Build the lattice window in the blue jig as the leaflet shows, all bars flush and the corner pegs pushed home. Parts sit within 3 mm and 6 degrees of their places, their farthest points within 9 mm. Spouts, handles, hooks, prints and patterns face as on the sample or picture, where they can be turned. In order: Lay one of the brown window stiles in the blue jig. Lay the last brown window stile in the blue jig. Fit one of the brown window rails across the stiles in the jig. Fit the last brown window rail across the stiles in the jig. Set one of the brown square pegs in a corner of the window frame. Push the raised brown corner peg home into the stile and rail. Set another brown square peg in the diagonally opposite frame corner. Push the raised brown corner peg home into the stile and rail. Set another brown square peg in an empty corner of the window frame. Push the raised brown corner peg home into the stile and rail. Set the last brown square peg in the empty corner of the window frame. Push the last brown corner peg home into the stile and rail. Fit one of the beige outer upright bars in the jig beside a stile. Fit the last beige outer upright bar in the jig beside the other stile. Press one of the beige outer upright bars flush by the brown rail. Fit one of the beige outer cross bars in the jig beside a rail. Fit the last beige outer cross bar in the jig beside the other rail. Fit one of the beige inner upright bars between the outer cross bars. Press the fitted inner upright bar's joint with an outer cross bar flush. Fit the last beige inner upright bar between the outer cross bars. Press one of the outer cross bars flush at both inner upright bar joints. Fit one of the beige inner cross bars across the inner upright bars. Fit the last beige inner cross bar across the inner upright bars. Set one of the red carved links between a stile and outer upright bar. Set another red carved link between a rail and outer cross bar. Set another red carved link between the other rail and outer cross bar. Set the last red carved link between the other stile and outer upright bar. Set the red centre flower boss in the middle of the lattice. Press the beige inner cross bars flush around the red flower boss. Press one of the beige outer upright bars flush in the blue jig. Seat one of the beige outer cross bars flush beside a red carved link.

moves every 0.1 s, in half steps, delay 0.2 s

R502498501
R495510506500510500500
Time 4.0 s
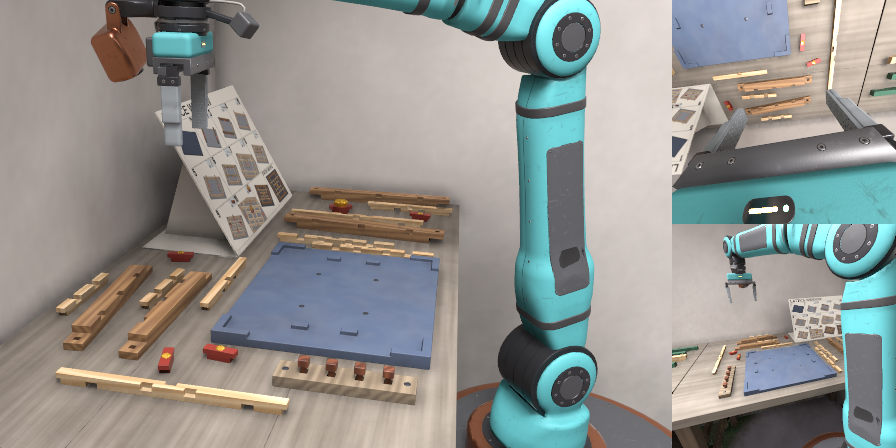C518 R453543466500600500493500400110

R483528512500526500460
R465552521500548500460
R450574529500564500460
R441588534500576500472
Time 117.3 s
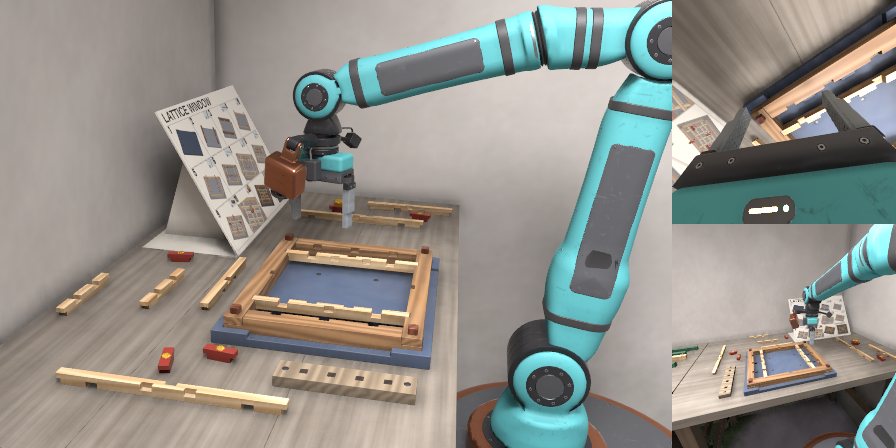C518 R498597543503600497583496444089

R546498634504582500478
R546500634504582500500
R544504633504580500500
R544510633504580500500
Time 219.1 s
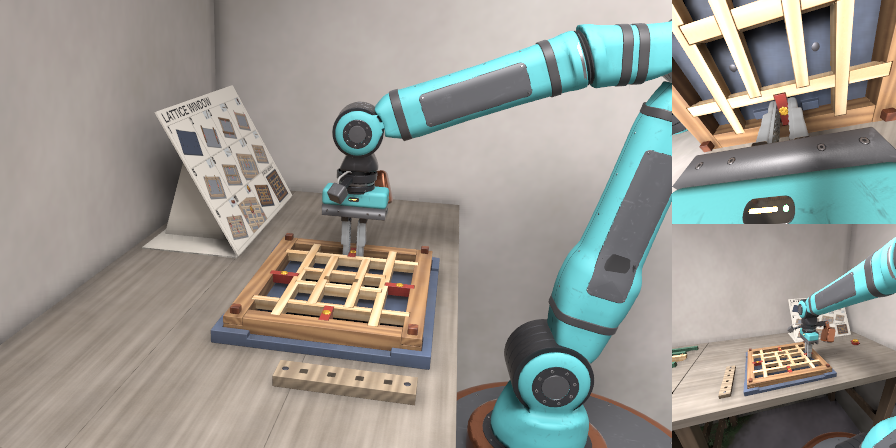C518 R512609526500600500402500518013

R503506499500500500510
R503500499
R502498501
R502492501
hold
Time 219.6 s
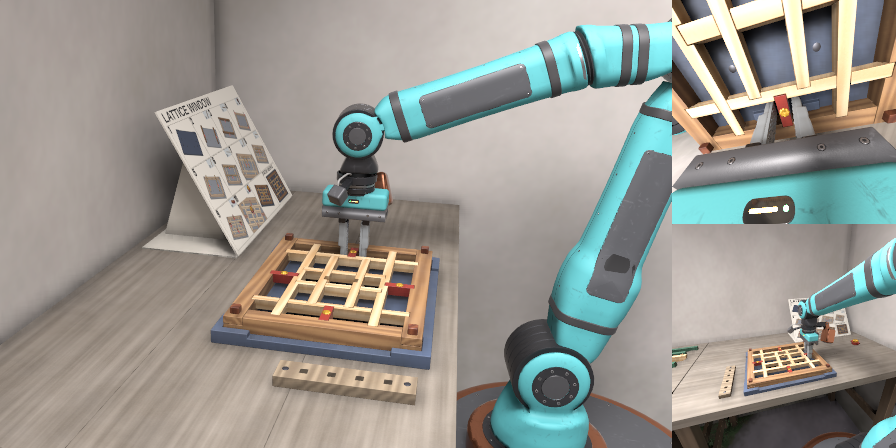C518 R512610526500600500402500518023

hold
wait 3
R501472503500498500500
R501448512500494500500
R500432542500474500500
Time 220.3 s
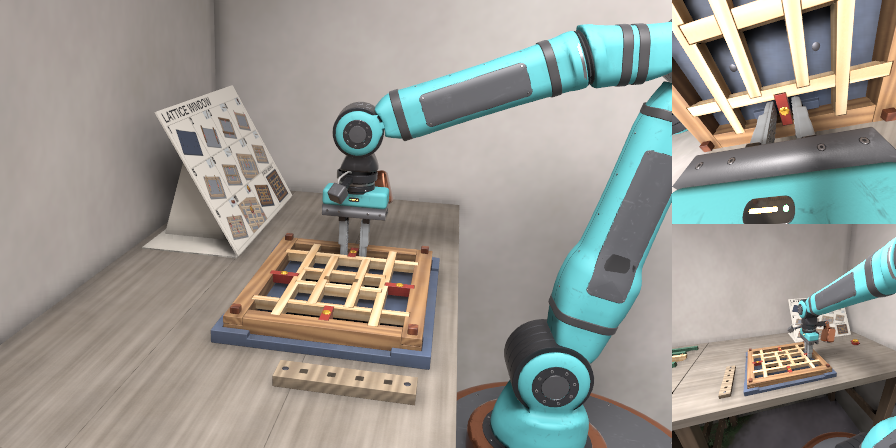C518 R512609526500600500402500518023

R498438577500452500500
R496456609500432500500
R494472626500422500522
R495486633500418500500
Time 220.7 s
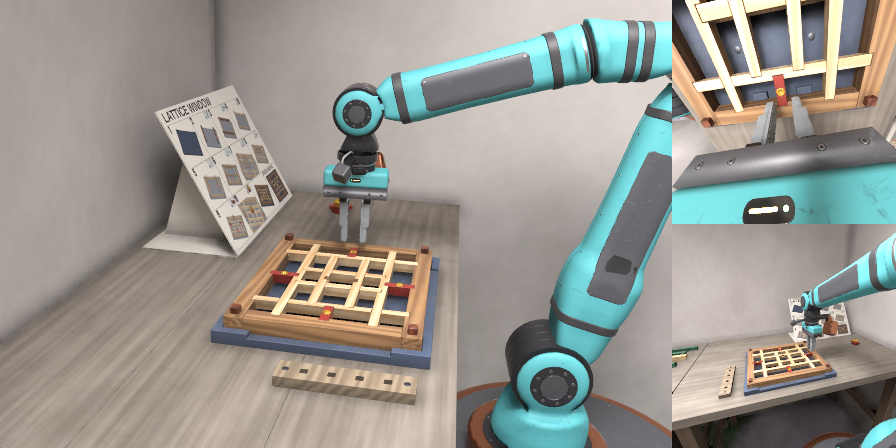C518 R512602530500600500401500511023

R494492635502416501500
R494496635502416501500
R494498635502416501500
R493498637503416499500
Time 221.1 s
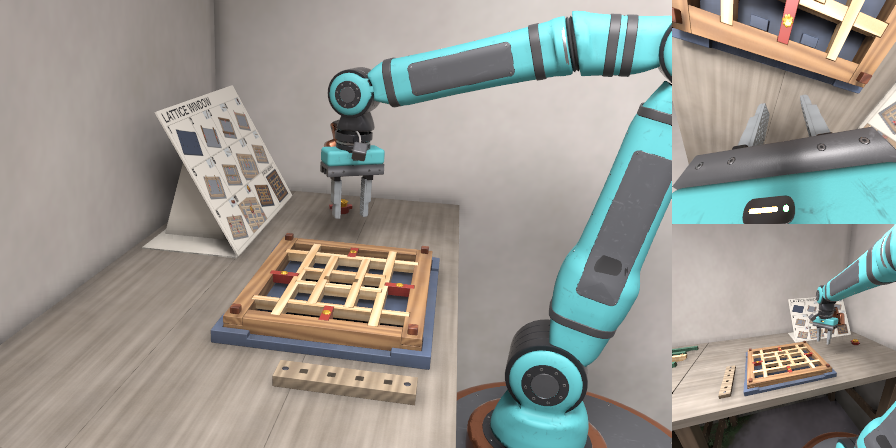C518 R511597553500600499408499462045

R495500638503416499500
R495500638502416501500
R496502636502416501500
R494502635502416501500
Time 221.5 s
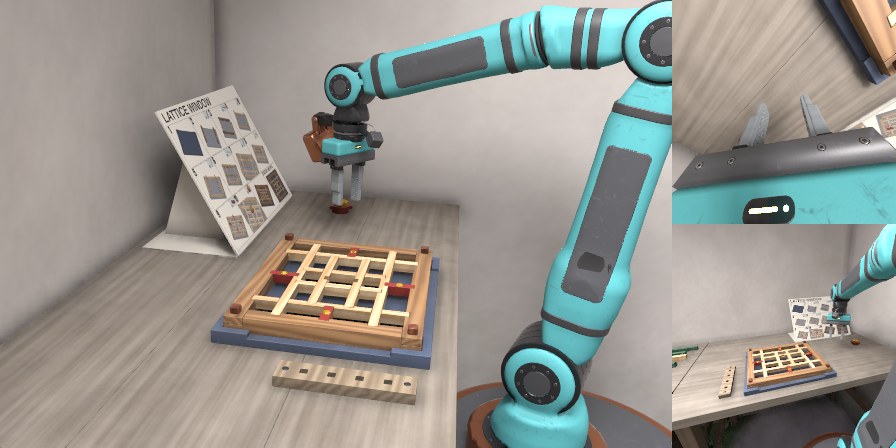C518 R509596575500600499436499423045

R495506633502416501500
R494512631502418501500
R495522620502424501500
R497534588503444499500
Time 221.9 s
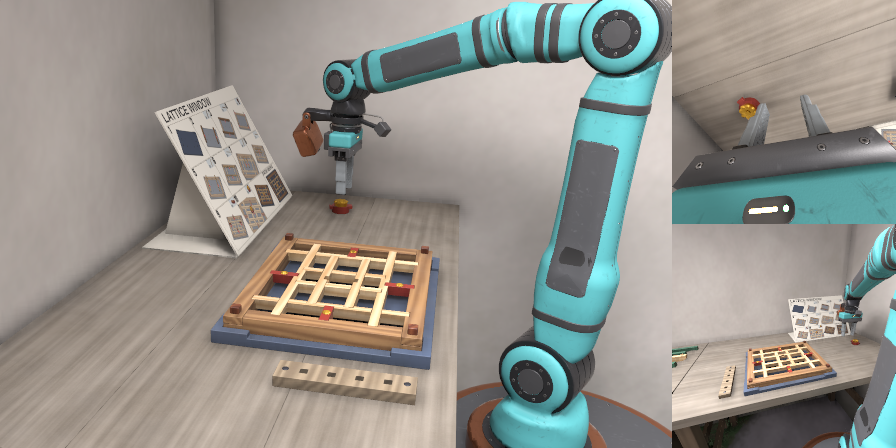C518 R508597598500600499479499402045

R500544551503468499500
R502534519
R501518503502496501500
hold
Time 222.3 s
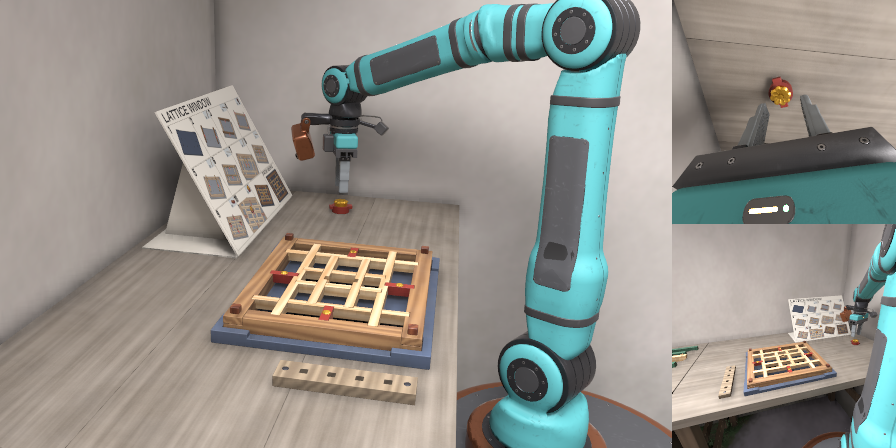C518 R508602615500600500515500401045

R501498498
hold
hold
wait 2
R502496496
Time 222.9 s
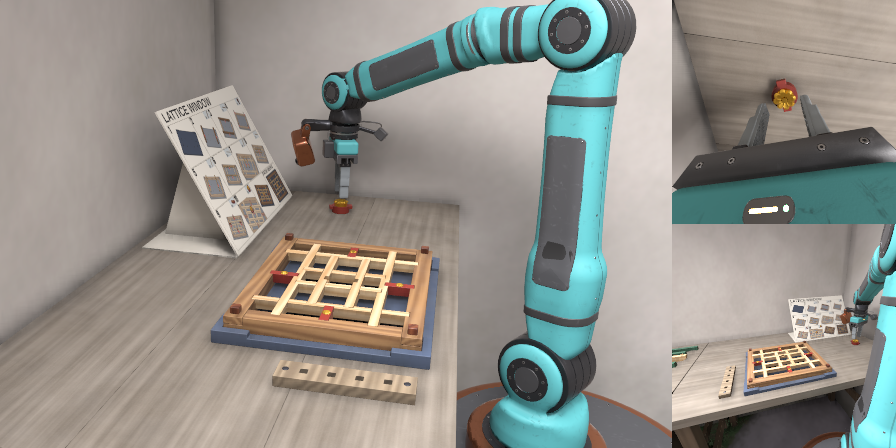C518 R508605615500600500517500401045

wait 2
R502510496
R501522498
R501530498
R501528498
